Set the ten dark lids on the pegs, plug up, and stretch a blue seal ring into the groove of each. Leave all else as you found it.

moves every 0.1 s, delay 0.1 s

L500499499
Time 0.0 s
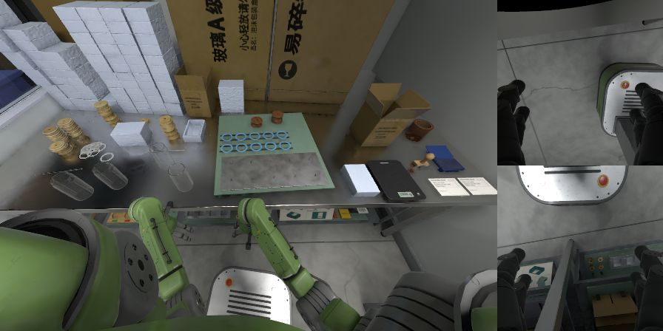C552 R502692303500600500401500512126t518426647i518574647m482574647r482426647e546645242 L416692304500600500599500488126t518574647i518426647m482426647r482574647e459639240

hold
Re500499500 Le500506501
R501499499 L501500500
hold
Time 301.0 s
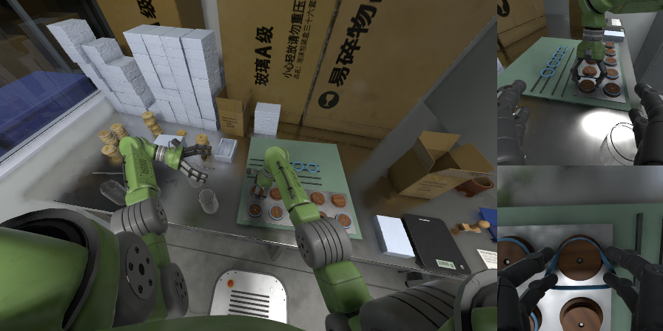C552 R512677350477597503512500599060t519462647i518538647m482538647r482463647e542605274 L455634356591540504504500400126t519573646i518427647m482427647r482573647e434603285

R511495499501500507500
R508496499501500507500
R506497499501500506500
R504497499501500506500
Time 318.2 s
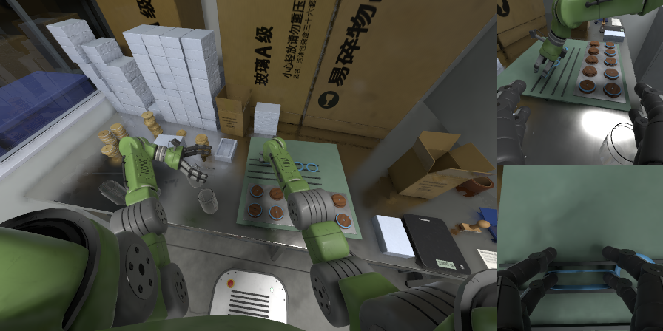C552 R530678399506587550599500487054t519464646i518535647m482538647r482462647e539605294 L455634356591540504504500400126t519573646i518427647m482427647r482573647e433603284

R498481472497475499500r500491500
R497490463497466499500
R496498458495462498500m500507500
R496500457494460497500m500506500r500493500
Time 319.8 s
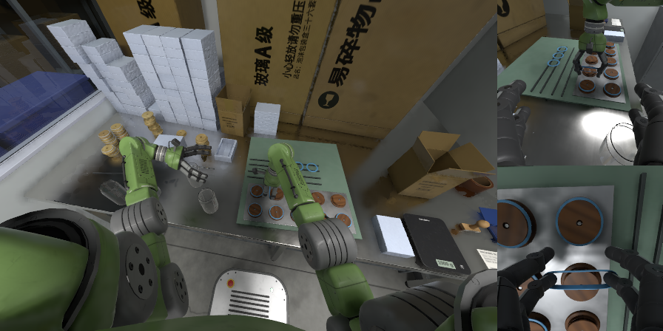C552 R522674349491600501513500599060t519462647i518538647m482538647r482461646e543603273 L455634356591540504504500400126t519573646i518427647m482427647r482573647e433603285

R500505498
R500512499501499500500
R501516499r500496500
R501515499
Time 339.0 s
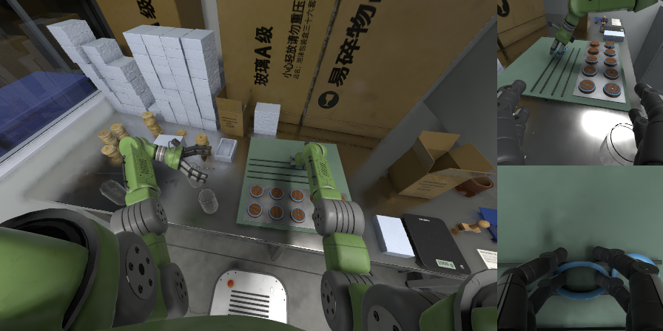C552 R569681395506586550599500488029t518477647i518523647m482526646r482474646e556608289 L455634356591540504504501400126t519573646i518427647m482427647r482573647e433603285

Rt500496500i500504500m500507501r500493501
Rm500507501r500493501
hold
Ri500501500
Rt500497500i500503500m500507501r500493501
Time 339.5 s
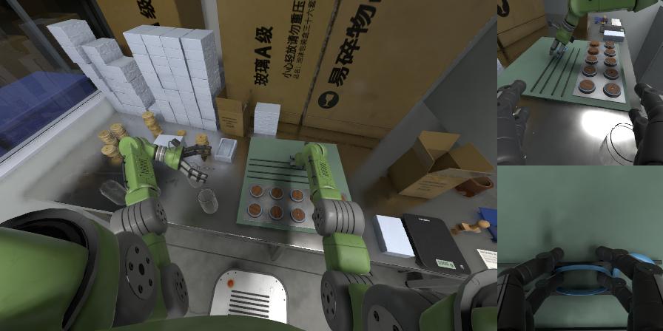C552 R569681395506586550599500488038t518473647i518527647m482529646r482471646e556607289 L455634356591540504504501400126t519573646i518427647m482427647r482573647e433603285

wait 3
Rt500497500i500503500m500508501r500493501
hold
Rr500492500
hold
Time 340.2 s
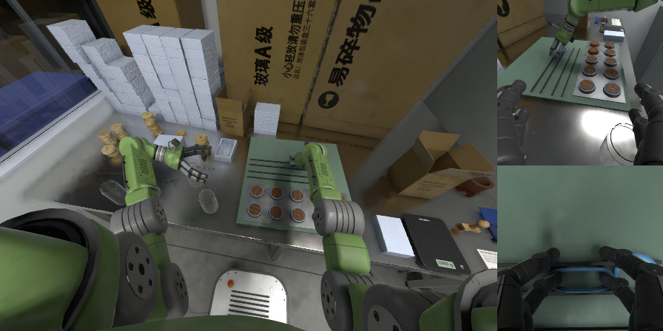C552 R569681395506586550599500488047t518468647i518531647m482532646r482468647e556607289 L455634356591540504504501400126t519573646i518427647m482427647r482573647e433603285

R500501498t500498500i500502500m500508501r500492500
R500498498i500502500
R501495498500500500500t500497500i500503500m500510501r500493501
R501489499i500503500m500510501r500492501
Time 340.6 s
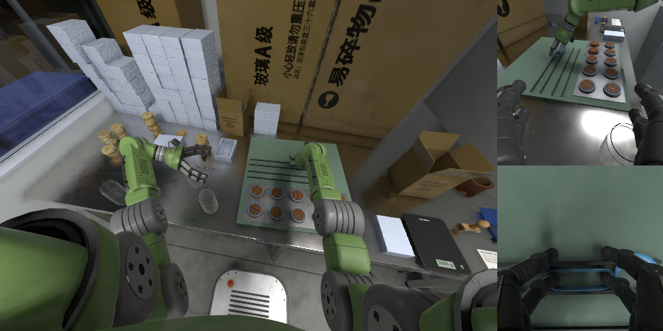C552 R569680394506587550599500488051t518466647i518533647m482535647r482465646e556607289 L455634356591540504504501400126t519573646i518427647m482427647r482573647e433603285

R500484497500499500500t500498500i500503500m500509500r500492500
R501480489499491500500t500497500i500504500m500510500r500491500
R502478478498481499500m500510499
R503485467497470499500r500492500
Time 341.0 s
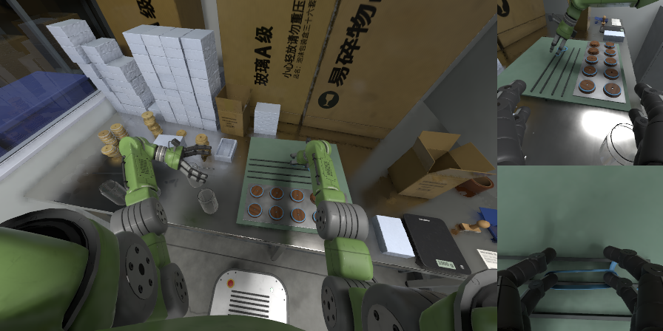C552 R569674392502587550600500496057t518463647i518537647m482538647r482462647e557606286 L455634356591540504504500400126t519573646i518427647m482427647r482573647e433603284

R504495459495463499500
R504500456494460498500
R503501456494459496500m500506500
R502502456492460493500
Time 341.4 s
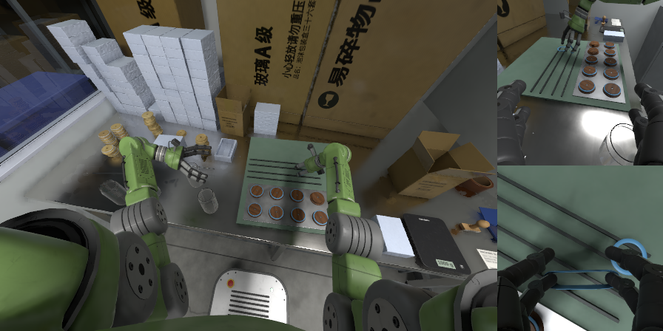C552 R570671376482590540589498546060t518462647i518538647m482540647r482462647e560605277 L455634356591540504504501400126t519573646i518427647m482427647r482573647e433603285

R502502456491460491500m500505500
R501503456491461489500
R502504455491462487500
R501504456490463486500m500505500
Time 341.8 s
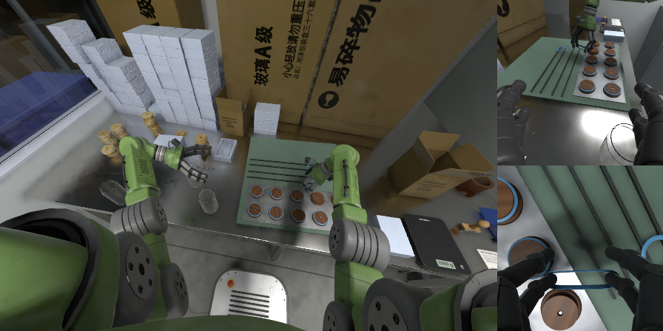C552 R570673357479596518550495586060t518462647i518538647m482540646r482461647e561604273 L455634356591540504504500400126t519573646i518427647m482427647r482573647e433603285

R501503459491465486500m500504500
R500502473494477491500
Rr500494500
R500500498498498499500
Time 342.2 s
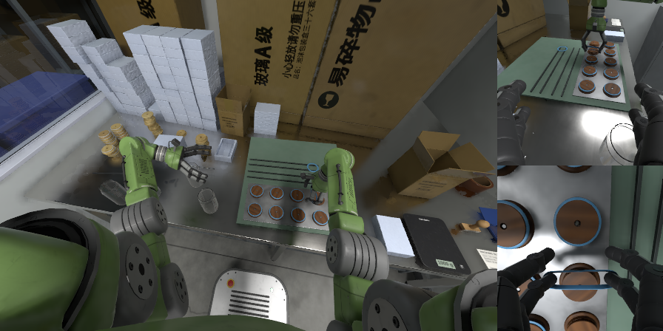C552 R571674344491600503513498599060t518462647i518538647m482539646r482461647e558605267 L455634356591540504504501400126t519573646i518427647m482427647r482573647e433603285

Re499523501
R501500499
Rm500504501
hold
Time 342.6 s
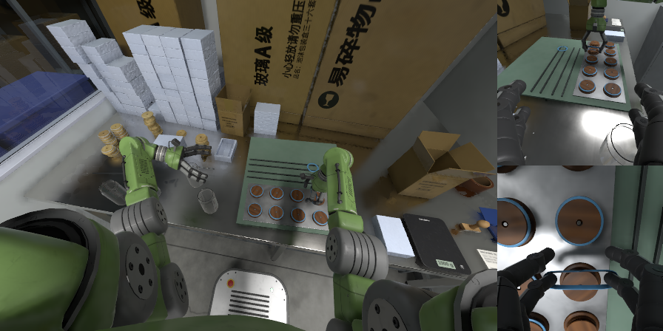C552 R571674343491600501512500599060t518462647i518538647m482538646r482461647e558605268 L455634356591540504504500400126t519573646i518427647m482427647r482573647e433603285

R499504499
R499510499r500495500
R499514499
R500514499m500506500
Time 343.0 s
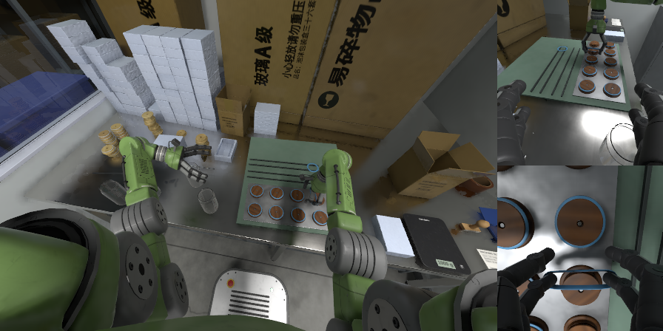C552 R571677343491600501512500599060t518462647i518538647m482537647r482461646e558606268 L455634356591540504504501400126t519573646i518427647m482427647r482573647e433603285

R502509499
R505504498
R507499498501501501500
R507498498501500502500
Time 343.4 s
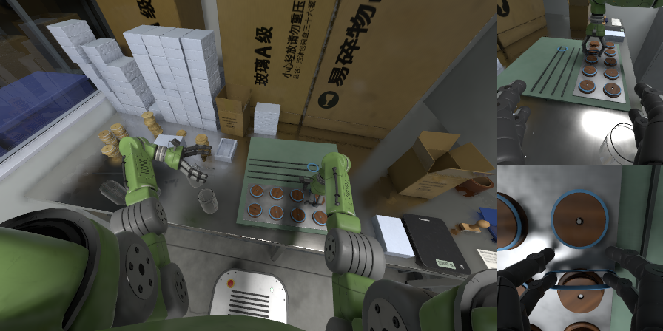C552 R572680343491600501512500599060t518462647i518538647m482537647r482462646e558607268 L455634356591540504504501400126t519573646i518427647m482427647r482573647e433603285

R508497498500500502500m500507500
R509497498500500502500r500495501
R510498497500500503500
R511498497501500503500
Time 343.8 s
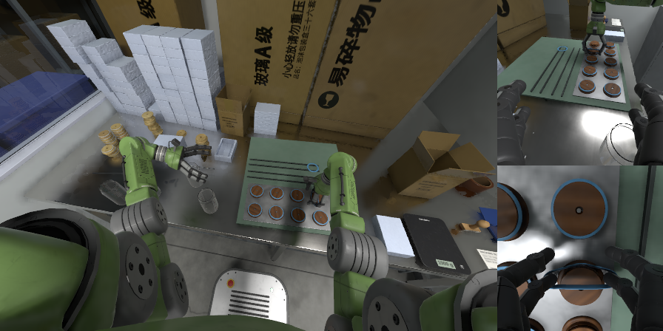C552 R575679343488599502512500599060t518462647i518538647m482538647r482462647e560607268 L455634356591540504504501400126t519573646i518427647m482427647r482573647e433603285

R512497498501500503500
R513497498501500504500
R514497498r500495500
R514498497500500503500
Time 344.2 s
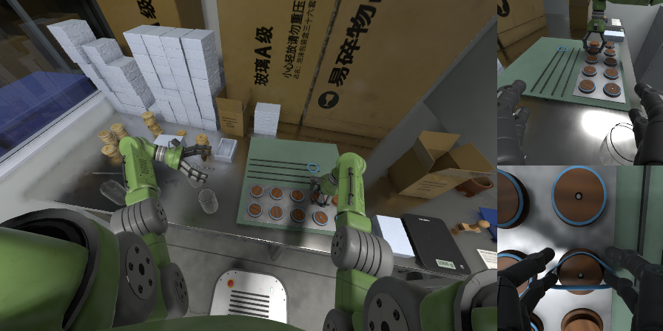C552 R580679342483598503512499599060t518462647i518538647m482538647r482462647e562606269 L455634356591540504504501400126t519573646i518427647m482427647r482573647e433603285

R514496497500500503500
R515495497501500504500r500494500
R514495497501500505500
R513495497501500506500
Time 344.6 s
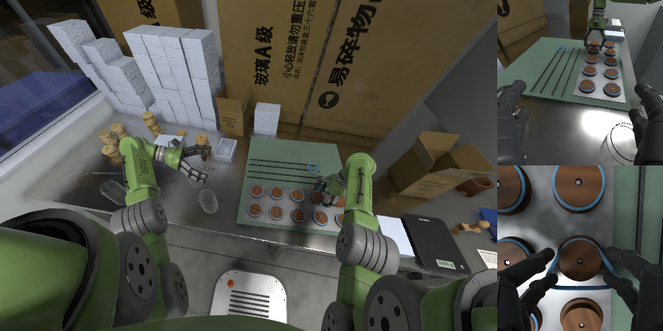C552 R584677342477597504512499599060t518462647i518538647m482538647r482463647e566606270 L455634356591540504504501400126t519573646i518427647m482427647r482573647e433603285

R510495498501500507500r500493500
R508496498501500507500
R506497498501500507500
R502497499501500507500m500498500r500501500
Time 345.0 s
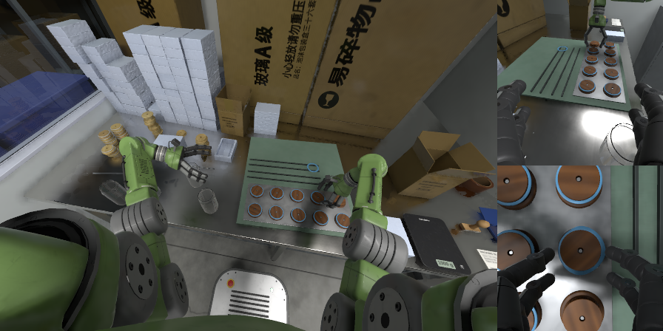C552 R587676341468595505512499599060t518462647i518538647m482543647r482458647e569604272 L455634356591540504504501400126t519573646i518427647m482427647r482573647e433603285

R501498499501500507500m500495500r500504500
R501498499501500507500r500505500
R502499499501500508500
R503498499501500510500
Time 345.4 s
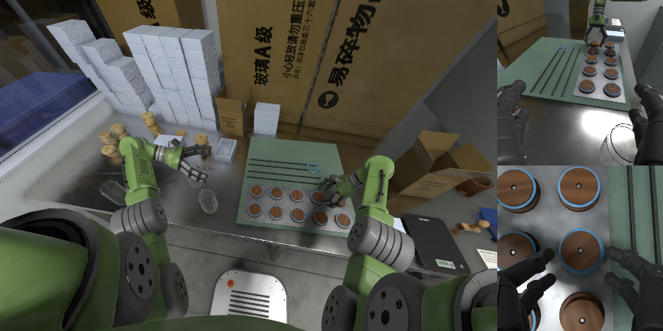C552 R588675341458591506512499599060t518462647i518538647m482539647r482461647e573603273 L455634356591540504504501400126t519573646i518427647m482427647r482573647e433603285

R505499498502500514500
R507500498502500517500
R506500498502500513500
Re506524501
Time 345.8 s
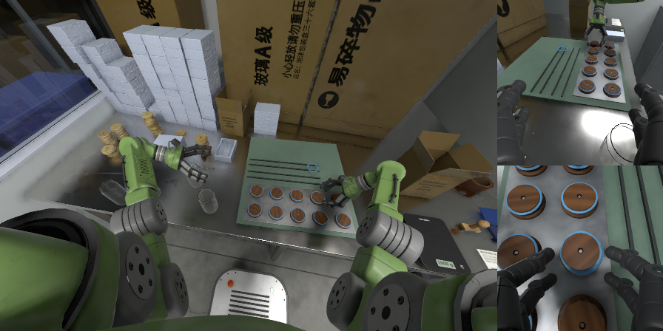C552 R589675341441580508512500599060t518462647i518538647m482539647r482462647e580604277 L455634356591540504504501400126t519573646i518427647m482427647r482573647e433603285

Re499523498
Re498522498
Re498523498
hold
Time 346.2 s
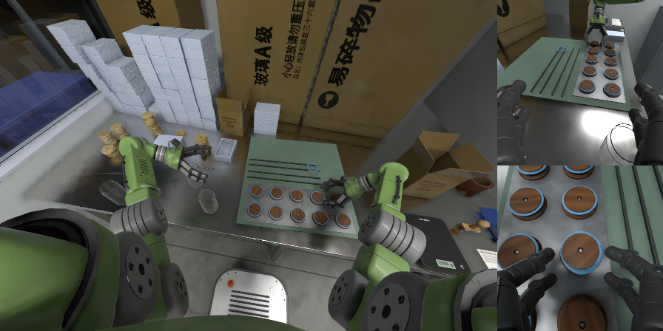C552 R590675341439579508512499599060t518462647i518538647m482539647r482462647e582604277 L455634356591540504504501400126t519573646i518427647m482427647r482573647e433603285

hold
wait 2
R499499499
hold
hold
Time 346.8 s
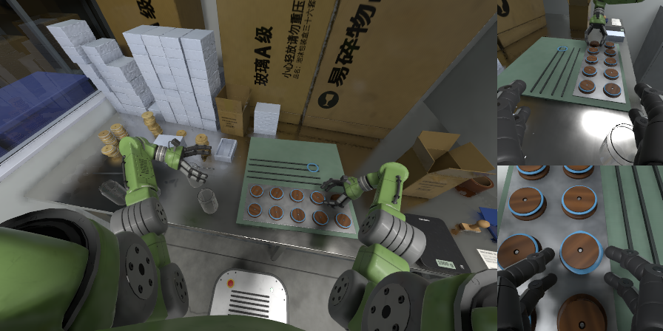C552 R589675341439579508512499599060t518462647i518538647m482539647r482462647e582604277 L455634356591541504504501400126t519573646i518427647m482427647r482573647e433603285

hold
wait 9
R497499496499500498500
R494500493499500495500
R494507494
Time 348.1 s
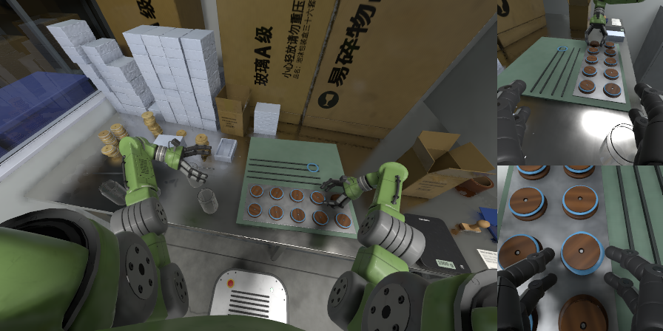C552 R589675340441580508512500599060t518462647i518538647m482539647r482462647e581604277 L455634356591541504504500400126t519573646i518427647m482427647r482573647e433603285

R497513497
R497511497
R495504496
R495499496
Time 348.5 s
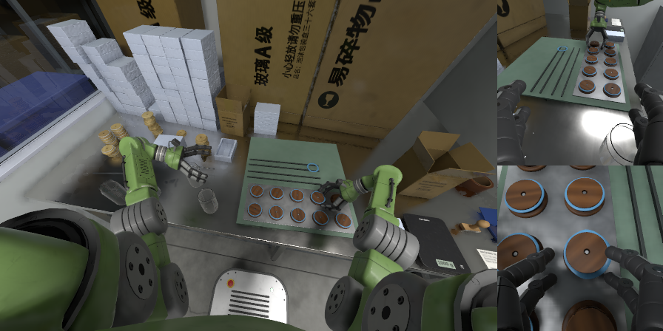C552 R587679339443582507512500599060t518462647i518538647m482539647r482462647e579607275 L455634356591540504504500400126t519573646i518427647m482427647r482573647e433603285

R496496497
R498494498m500499500
R498494498
R499494499
